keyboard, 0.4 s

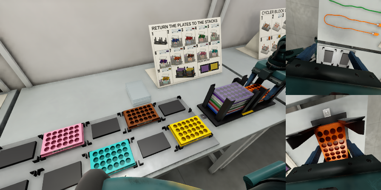R 502 386 442, 0 100 0, 36 0 -93, 80. L -495 276 30, -1 100 -2, -31 2 95, 104. Base. Head -18 43. Camera 440, 0 68 73, 100 0 0

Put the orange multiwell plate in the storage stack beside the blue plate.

R> f12 x10
